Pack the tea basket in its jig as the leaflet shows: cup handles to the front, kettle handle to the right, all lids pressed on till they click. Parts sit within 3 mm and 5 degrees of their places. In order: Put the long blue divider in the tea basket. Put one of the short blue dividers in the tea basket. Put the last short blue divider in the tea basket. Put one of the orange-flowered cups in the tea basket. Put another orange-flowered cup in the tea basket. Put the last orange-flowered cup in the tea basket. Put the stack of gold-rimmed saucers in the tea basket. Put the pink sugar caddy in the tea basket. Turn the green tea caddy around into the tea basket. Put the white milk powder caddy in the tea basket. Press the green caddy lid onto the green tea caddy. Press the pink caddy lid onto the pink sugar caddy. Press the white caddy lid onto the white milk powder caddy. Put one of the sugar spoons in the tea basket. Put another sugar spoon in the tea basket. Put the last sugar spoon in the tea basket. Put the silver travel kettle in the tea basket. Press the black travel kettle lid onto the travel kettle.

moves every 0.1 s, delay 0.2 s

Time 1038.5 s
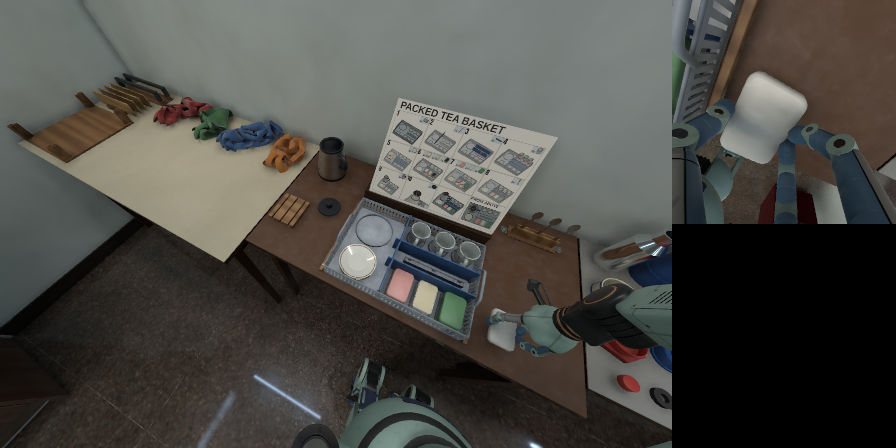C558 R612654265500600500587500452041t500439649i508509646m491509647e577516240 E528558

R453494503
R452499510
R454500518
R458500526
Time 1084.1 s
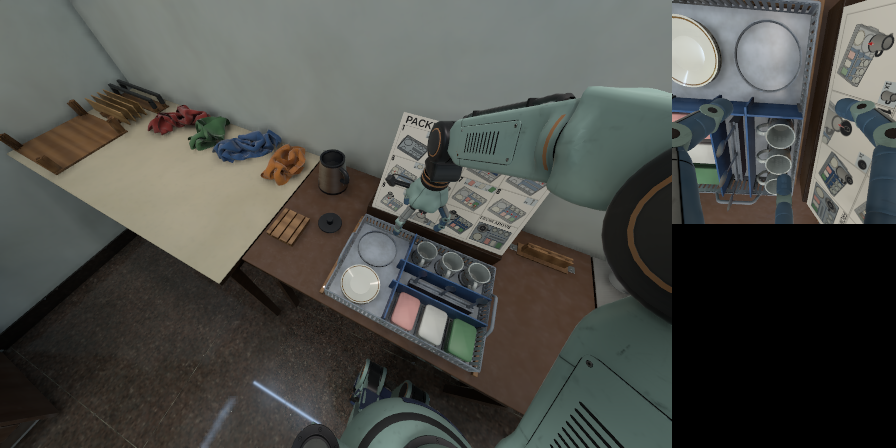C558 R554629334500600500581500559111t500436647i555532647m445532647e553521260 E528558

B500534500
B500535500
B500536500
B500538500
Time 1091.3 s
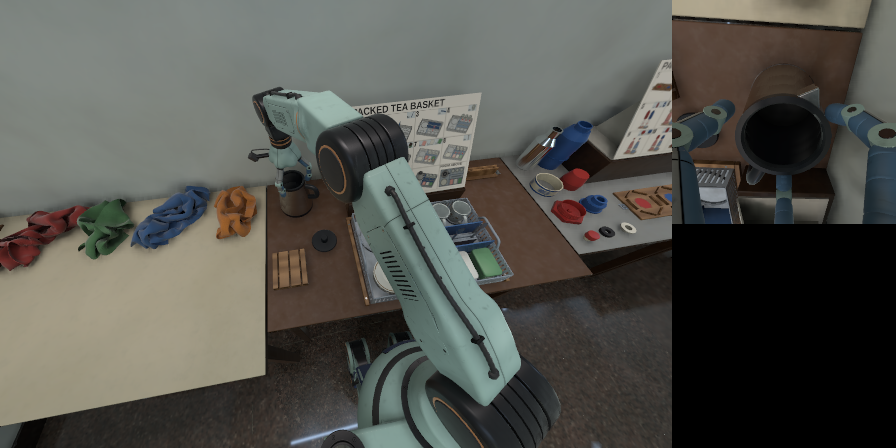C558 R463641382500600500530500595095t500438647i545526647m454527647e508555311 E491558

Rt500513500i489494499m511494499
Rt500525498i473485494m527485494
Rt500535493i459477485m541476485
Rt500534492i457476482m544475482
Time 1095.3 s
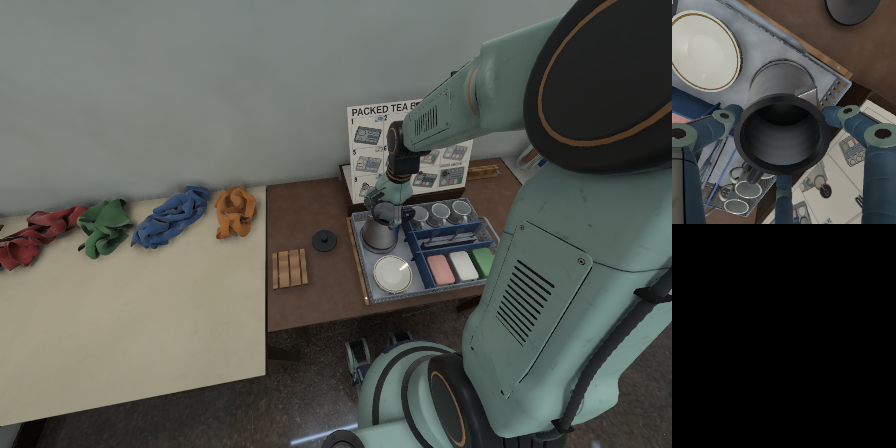C558 R538637346500600501485499599085t500448647i542524646m456525646e545514282 E491558

R500504500
R500501500
hold
Ri456479482m544475482
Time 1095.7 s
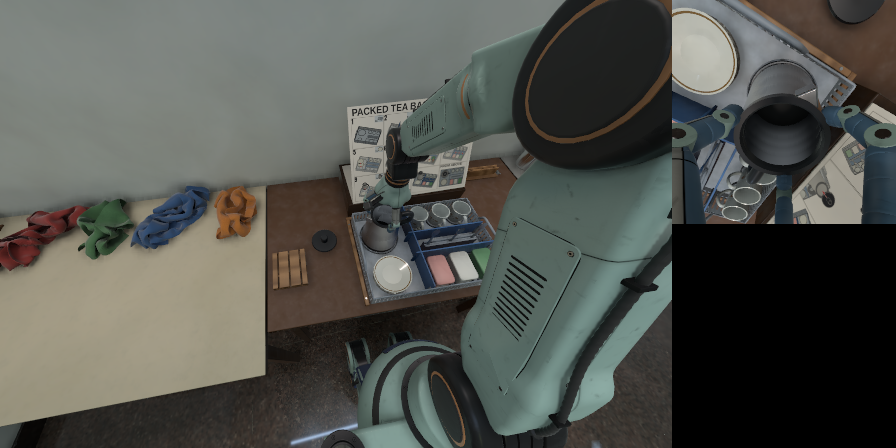C558 R538639346500600501485499599085t500448646i542524646m456525646e545515284 E491558

hold
R500501500t500525496i466483489m535481490
Rt500508500i488494499m513493499
Rt500499500i501500500m499500500
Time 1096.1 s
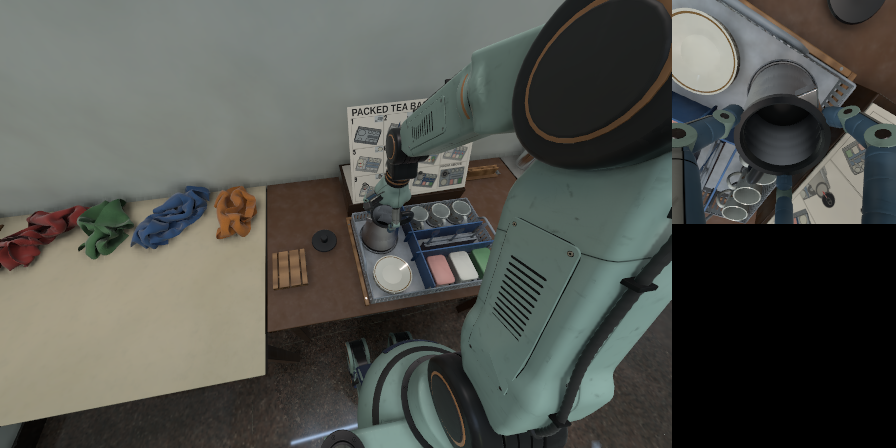C558 R538640346500600501485499599085t500448646i542525646m456526646e545515284 E491558

Rt500497500i503501500m498501500
Rt500495500i504502500m496502500
Rt500491500i510505500m493504500
Rt500494500i508505500
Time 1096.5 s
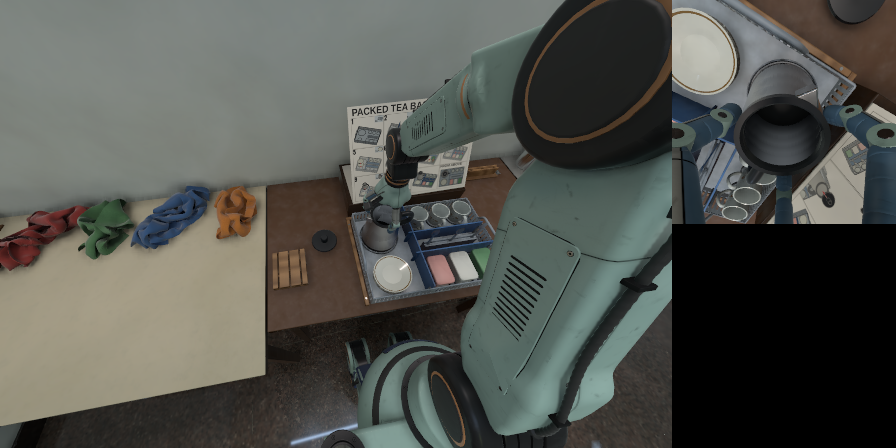C558 R538640346501600501485499599091t500444647i545526646m453527646e545515284 E491558

Rt500498500i505503500m496502500
hold
hold
hold
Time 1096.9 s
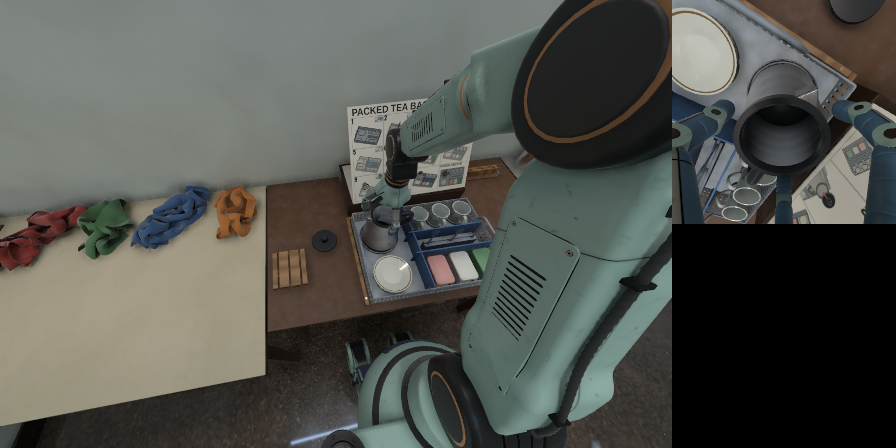C558 R538640346501600501485499599105t500439647i552530647m448530647e545515284 E491558

hold
hold
hold
R500491500
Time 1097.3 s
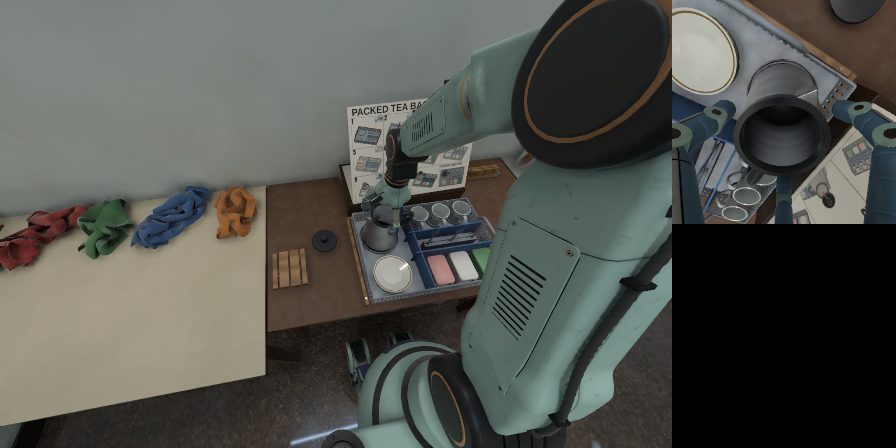C558 R538640346501600501485499599105t500439647i552530647m448530647e545515284 E491558

R500483500
R500481499499500501500
R500484499
R500491500
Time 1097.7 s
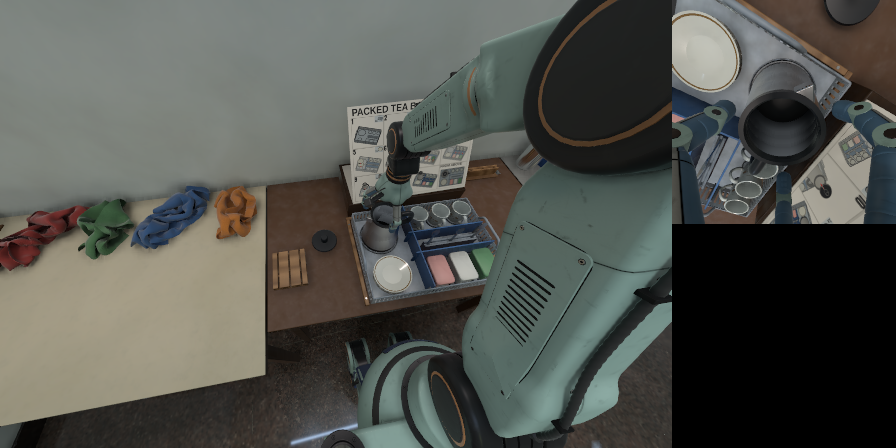C558 R538634346500600500485500599105t500439647i552530647m448530647e546513281 E491558

hold
hold
hold
R494495499t500515500i490494500m510494500
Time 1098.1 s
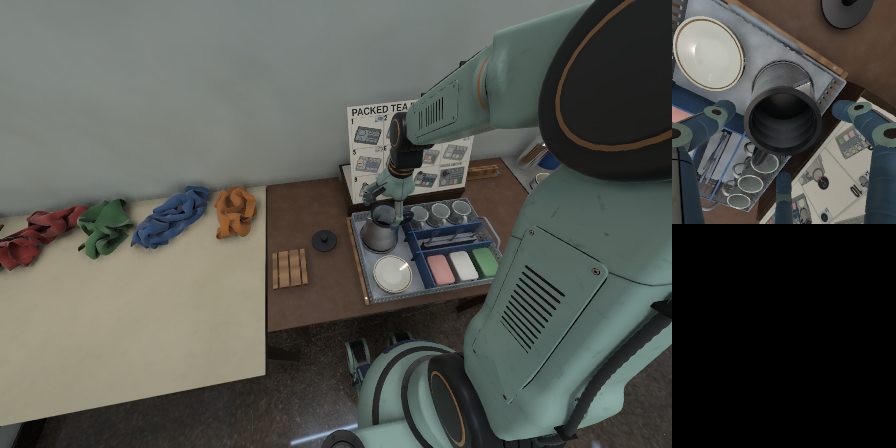C558 R538632345500600500485500599105t500439647i552530647m448530647e546513279 E491558

R486490499
R475491498i490494500m510494500
R466495496t500503500i490494500m510494500
R462497496t500501500i490494500m510494500
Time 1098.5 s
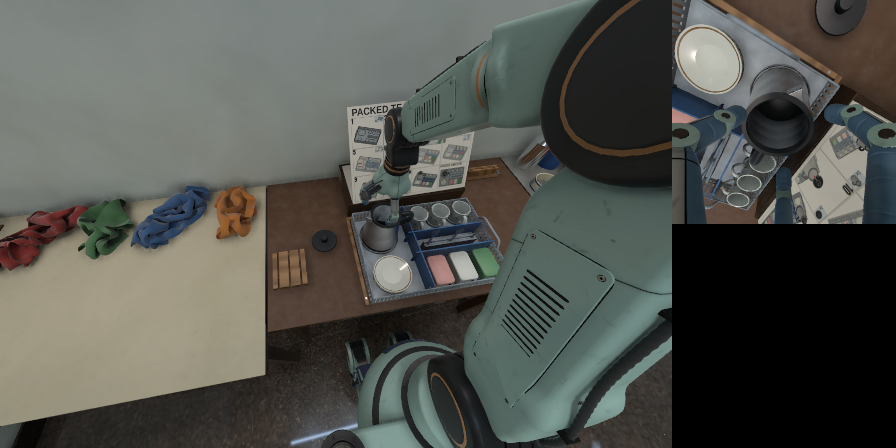C558 R532629345500600500485500599081t500453647i543525647m457525647e544512278 E491558

R461499496t500511500i490494500m511494500
R461501496t500512500i489494500m511494500
R461502496t500512500i491495500m509495500
R462506496i495497500m505497500
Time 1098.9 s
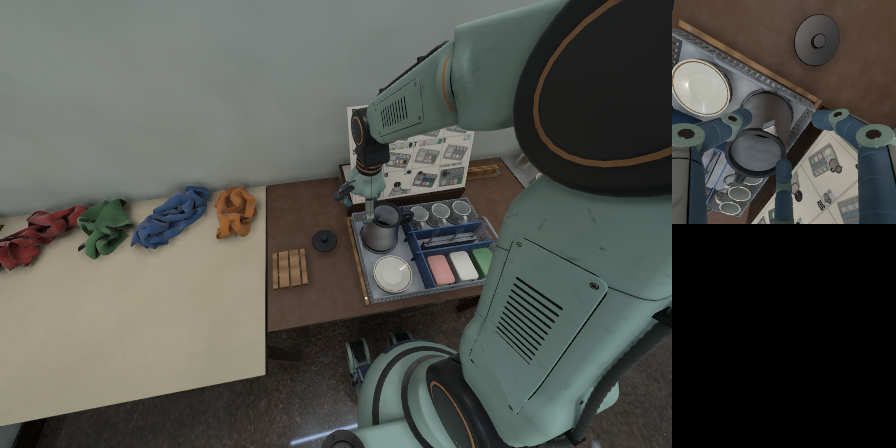C558 R515628343500600500485500599058t500462647i531518647m469518647e540513278 E491558

R463511496t500506500i497498500m503498500
R467518497500499501500t500506498i493496497m507496497
R471524497t500501500i499499500m501499500
R477530497t500501500
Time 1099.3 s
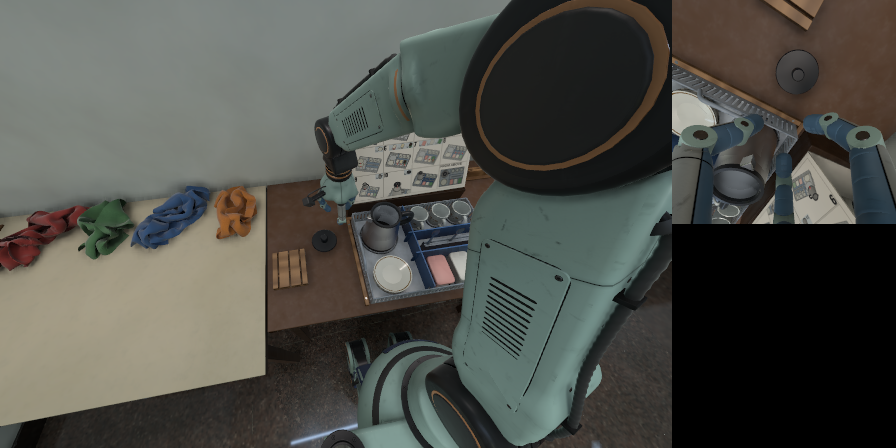C558 R499633342500600500485500599042t500471647i525514646m475514646e533516283 E491558

R483534498t500499501
R490536500
R494535500
R497528499
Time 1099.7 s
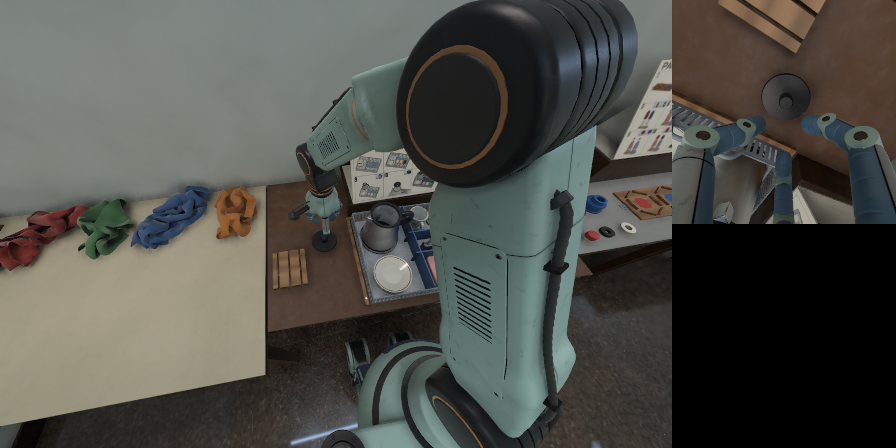C558 R491647341500600500485500599042t500471647i525514647m475514647e525523290 E491558

R499519499
R500510500
R500503500
hold
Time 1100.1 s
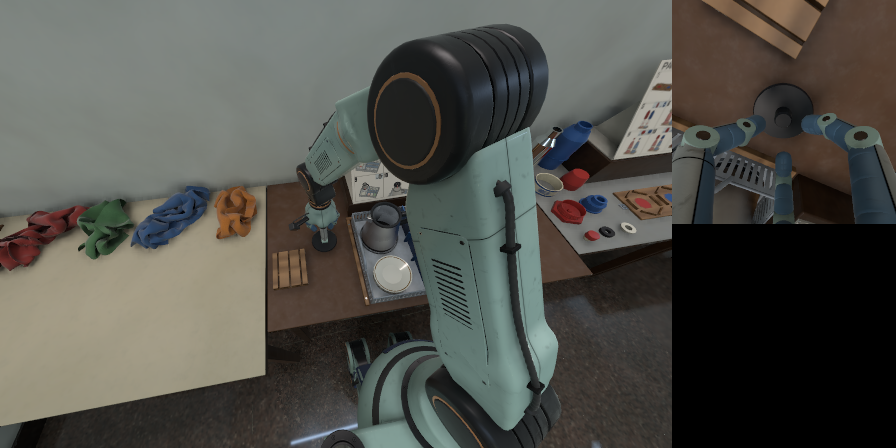C558 R490656341500600500485500599042t500471647i525514647m475514647e522527295 E491558

hold
R501506500
R502514500
R501520500
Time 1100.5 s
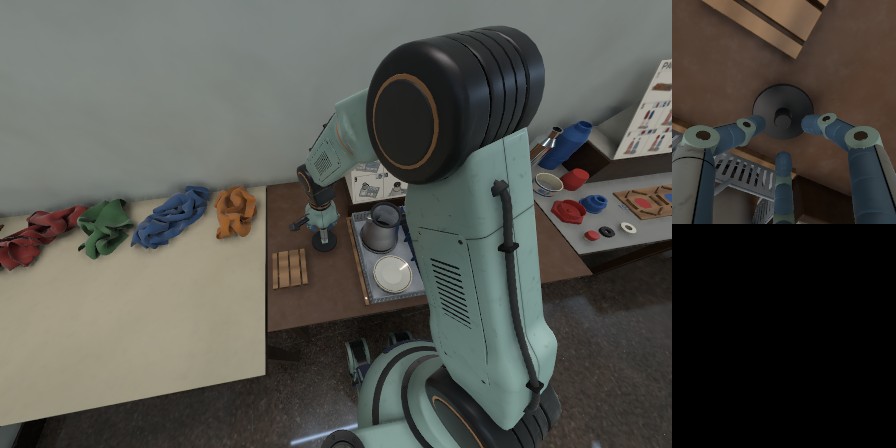C558 R490657341500600500485500599042t500471647i525514647m475514647e522528295 E491558

R500521500
R501518500
R501513500
R500507500
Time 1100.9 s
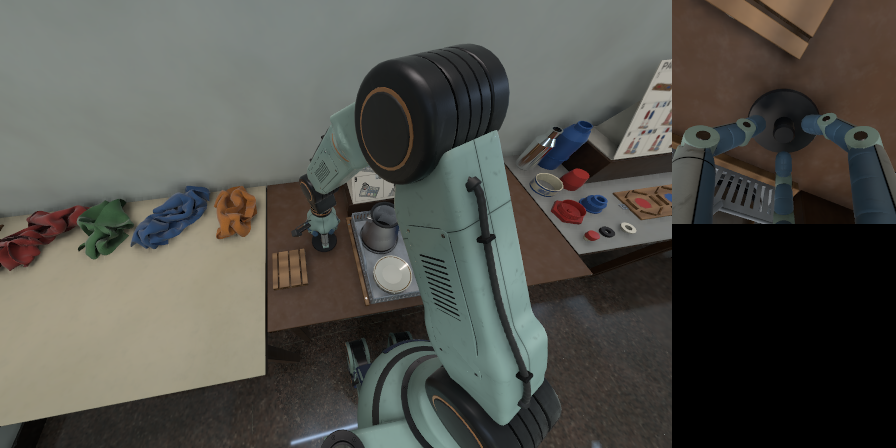C558 R491666341500600500485500599042t500471647i525514647m475514647e520532299 E491558

hold
hold
hold
Rt500506500i495498500m505498500
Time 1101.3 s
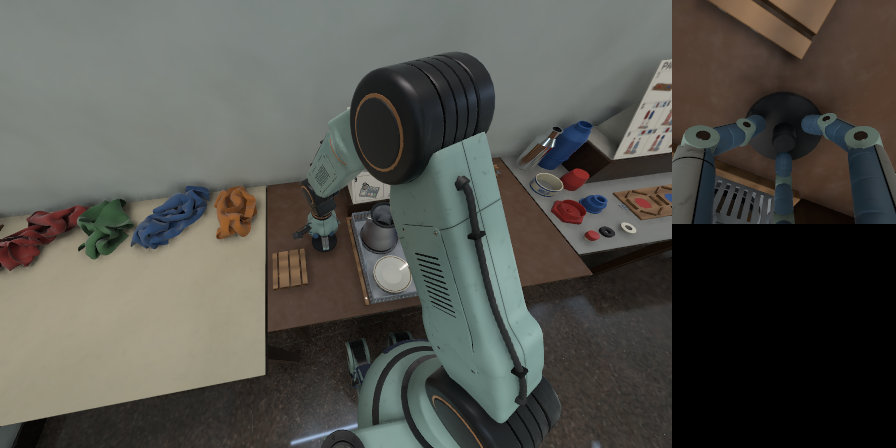C558 R491668341500600500485500599042t500471647i525514647m475514647e519533300 E491558

hold
Rt500506500i495497500m505498500
Rt500506500i495497500m505497500
Rt500505500i496497500m504497500
